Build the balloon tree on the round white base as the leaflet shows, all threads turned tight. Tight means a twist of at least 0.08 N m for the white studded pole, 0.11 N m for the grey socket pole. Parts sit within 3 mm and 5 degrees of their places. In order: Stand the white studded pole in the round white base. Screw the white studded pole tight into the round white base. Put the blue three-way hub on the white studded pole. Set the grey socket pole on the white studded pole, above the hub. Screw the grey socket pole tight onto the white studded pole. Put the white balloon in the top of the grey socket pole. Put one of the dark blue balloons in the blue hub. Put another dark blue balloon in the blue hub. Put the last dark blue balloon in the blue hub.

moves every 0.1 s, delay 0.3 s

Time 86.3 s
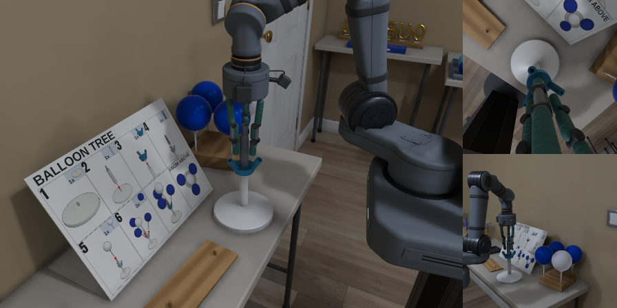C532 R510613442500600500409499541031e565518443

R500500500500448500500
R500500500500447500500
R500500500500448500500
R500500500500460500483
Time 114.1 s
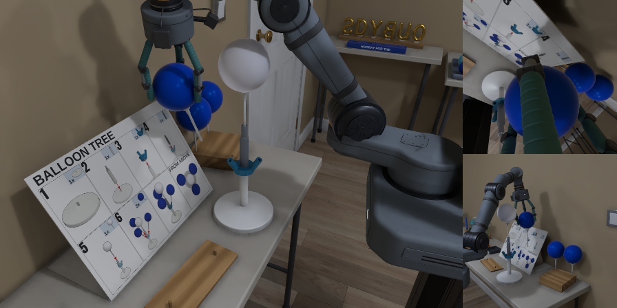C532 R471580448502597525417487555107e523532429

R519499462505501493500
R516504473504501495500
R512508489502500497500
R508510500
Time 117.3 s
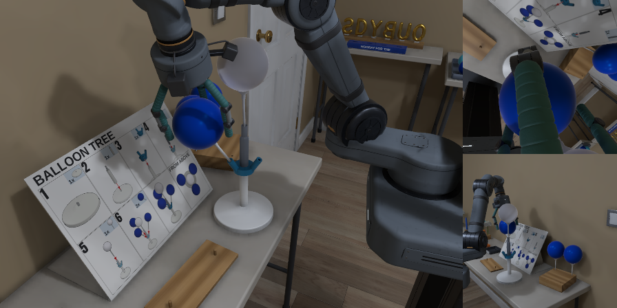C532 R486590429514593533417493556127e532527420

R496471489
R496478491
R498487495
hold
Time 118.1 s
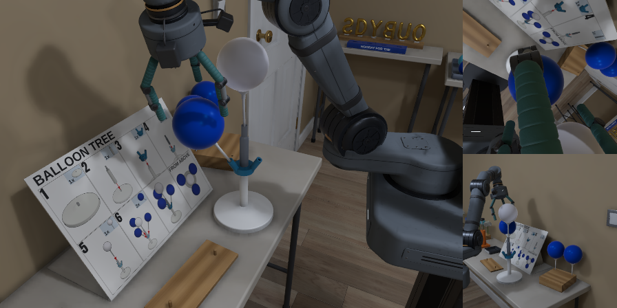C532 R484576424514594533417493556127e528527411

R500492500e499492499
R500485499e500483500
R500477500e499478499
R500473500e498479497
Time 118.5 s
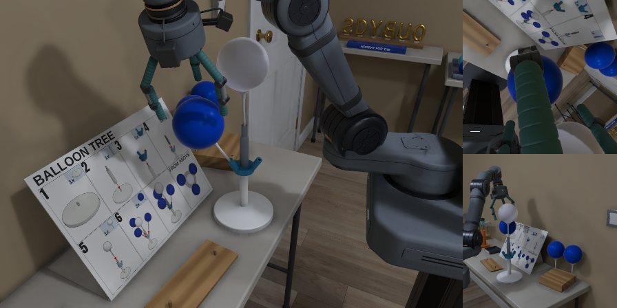C532 R484575424514593533417493556127e528526411

R500476499e499479498
R500480500e500479499
R500481501e500480500
R500480500e499480500
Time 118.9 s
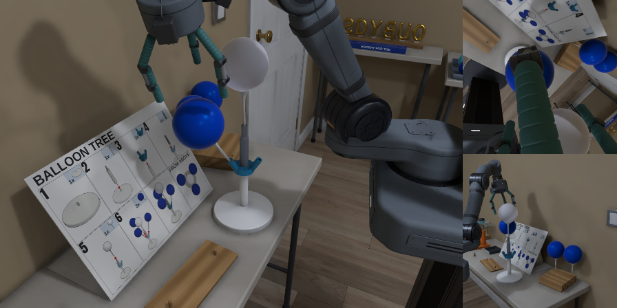C532 R484564424514593533417493556127e527517410

R500481500e500480501
R500485500e501480503
R500492500e501486503
hold
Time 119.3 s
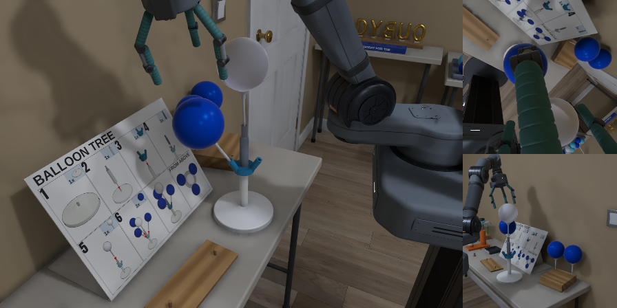C532 R484556424514593533417493556127e527508410

hold
hold
hold
R498499503500501501500
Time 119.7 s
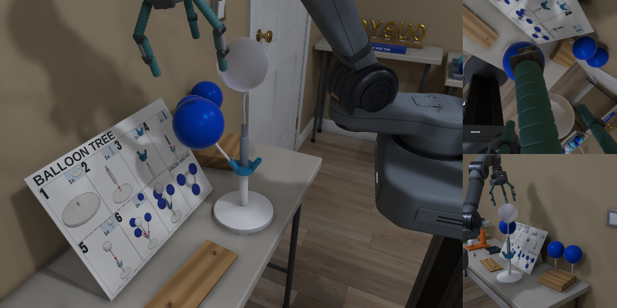C532 R484554424514593533417493556127e528505411

R495499507500503502500
R490501514499505504500
R487504522499507507500
R488509533498509510500
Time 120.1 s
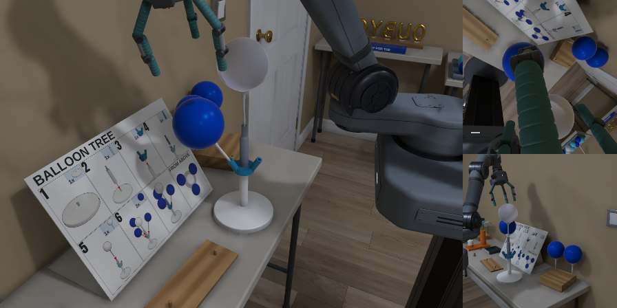C532 R483554425513594533419492557127e527505412

R490513543497512512500
R491516549496514514500
R491518550496514514500
R492520549495514514500
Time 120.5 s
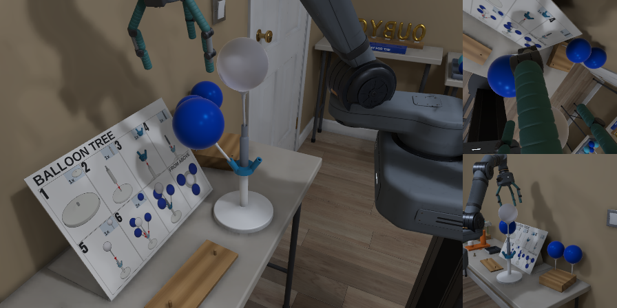C532 R478557439505595529429483568127e530505423

R493521550495515514500
R496522550494515514500
R499523549493515514500
R502526548493515514500
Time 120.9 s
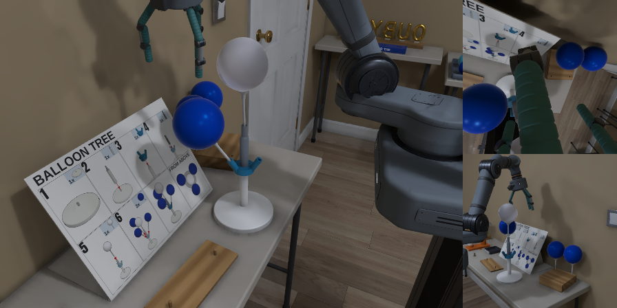C532 R475566460492597524450475583127e538503439

R505528545493515513500e526501532
R509531543492515513500
R513533540491514513500
R516535538491514512500
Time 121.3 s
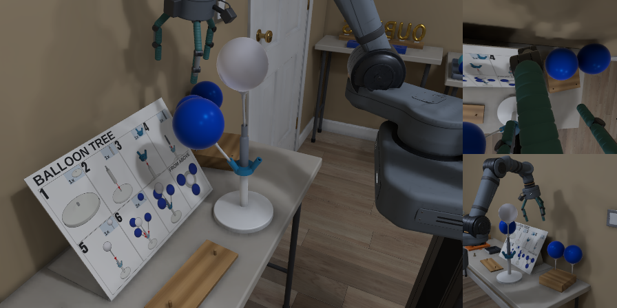C532 R475578481479596518475477594127e548503453

R516535535492514511500
R511533529493511509500
R506530521494507507500
R500522511
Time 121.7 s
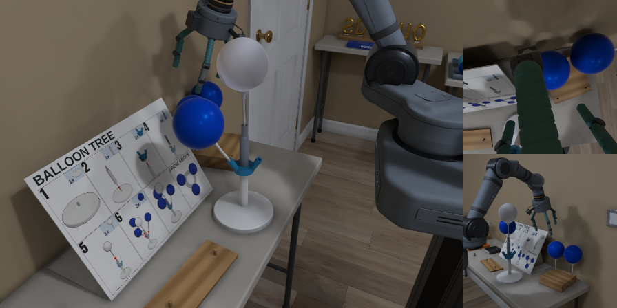C532 R482593497466593512499486599127e557505465

R497515504499501501500
R496508500
hold
hold
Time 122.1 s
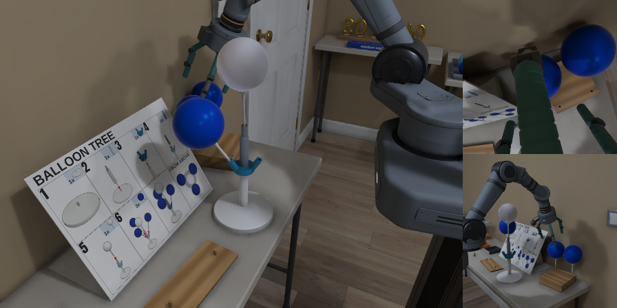C532 R482603503461591510506492600127e557508471

hold
R499504500
R496509501
R493517502
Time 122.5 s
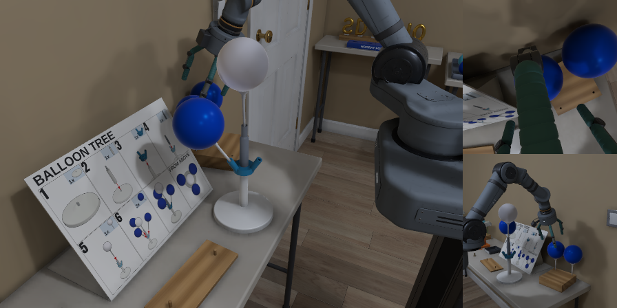C532 R482603503461591510506492599127e557509471

R490523503
R489524503
R490522503
R491521503
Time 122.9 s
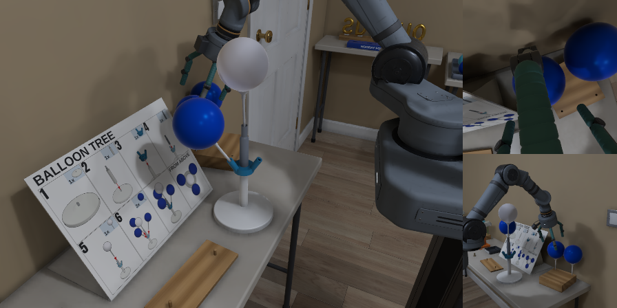C532 R479610504461592510506492600127e552512473

R491521503
R493516502
R495511500
R497505500
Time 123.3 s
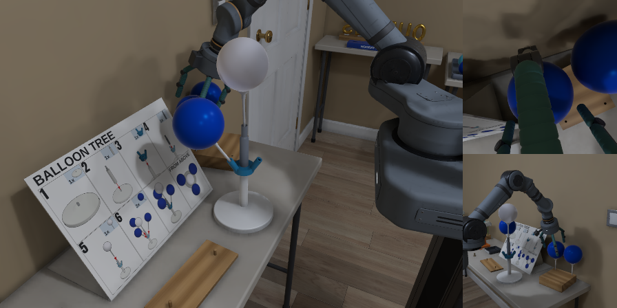C532 R475620505461592510506492600127e546518475

hold
hold
R501500500500500500478
hold
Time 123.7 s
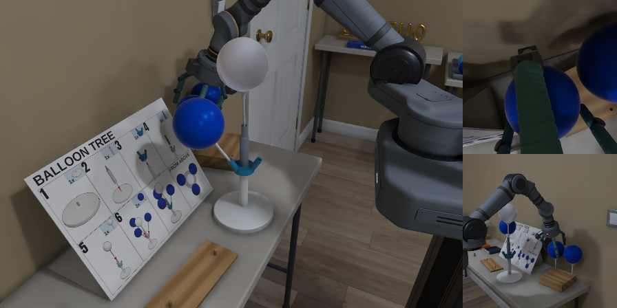C532 R474623505461591510506492599127e544521476

hold
hold
hold
hold
hold
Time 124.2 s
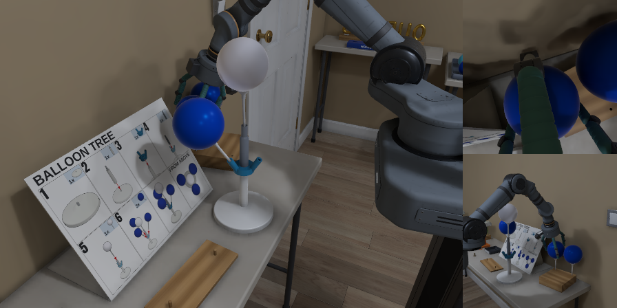C532 R474623505461591510506492599109e545520476

R500500500500500500497
hold
hold
hold
hold
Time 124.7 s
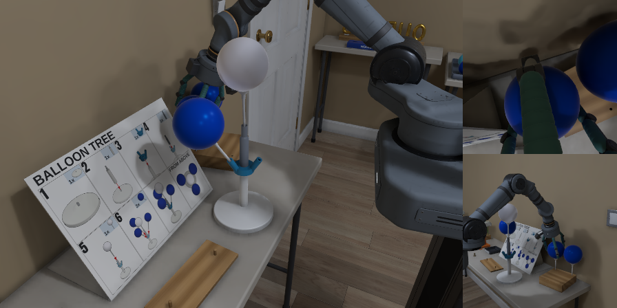C532 R474623505461591510506492599107e545520476

R500494500
R500486500
R500477500
R500470500
R503469498501499500500
R508473494501496500500
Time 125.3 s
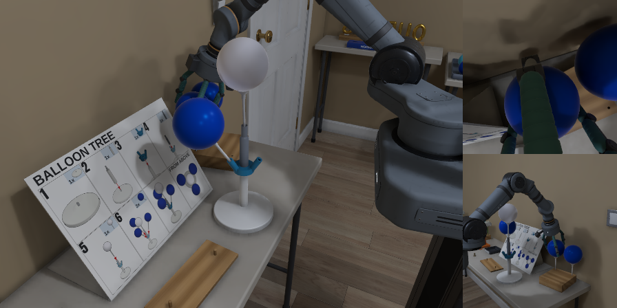C532 R474617505461591510506492599107e546518475

R520483487502491500500
R531490480503487500500
R540494475504483501500
R545494471505480501500
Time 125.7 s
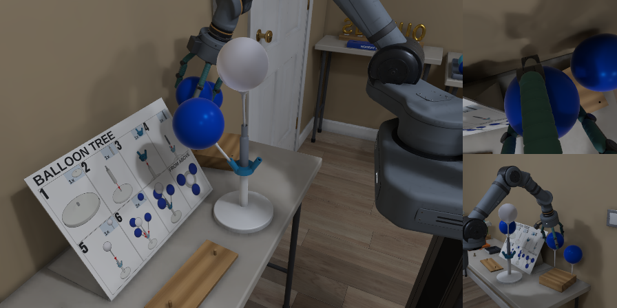C532 R478606502460591509500490599107e553511471

R546495470505480501500
R545495470505480501500
R545494470505480501500
R545493469505480501500
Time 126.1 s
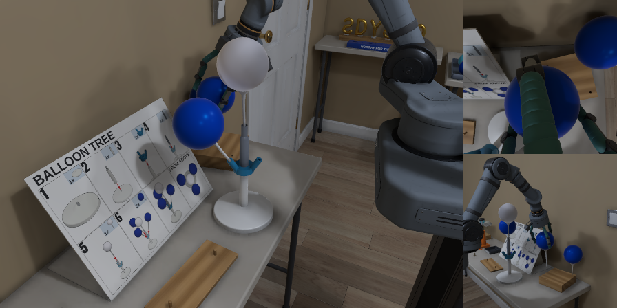C532 R496603490456590505473482595107e572503466

R544493468505480501500
R543492467505480502500
R542490466505480502500
R541488464505479503500
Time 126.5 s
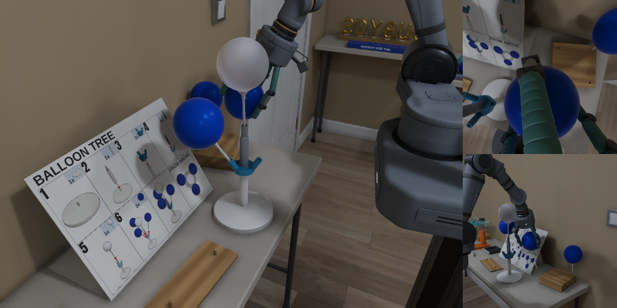C532 R515600477453588500448472581107e592498459

R537486461506479503500
R532483459506480503500
R525479457506480503500
R518477455506480504500e540501488
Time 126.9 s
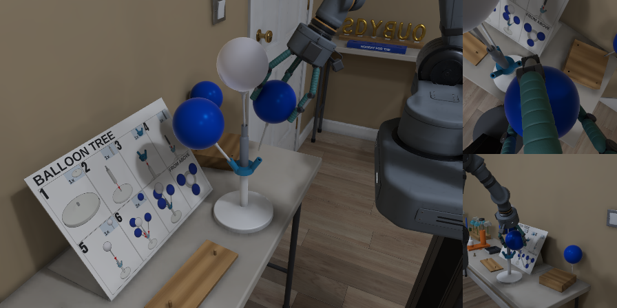C532 R533595461450586494428462558107e613494450

R511475453506480504500
R505473452507481504500
R501476457506484504500e516503507
R499481465504487503500e508502508
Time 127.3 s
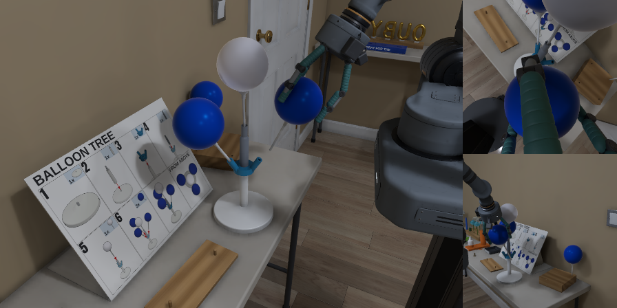C532 R541585442447584488418452531107e631495444

R497488476502490503500e501501505
R496496485501493502500
R496504493
R495507499
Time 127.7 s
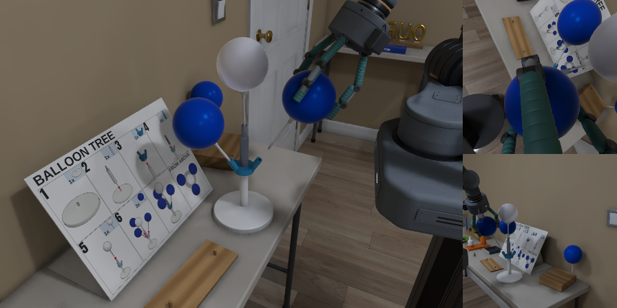C532 R541577428445582485416446510107e636495446

R496505502
R499502501
hold
hold
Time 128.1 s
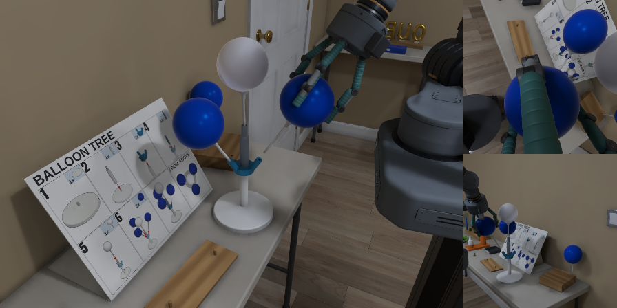C532 R539579426445582483416446508107e633495447

R497504501
R495509501501500500500
R495511502
R495509502
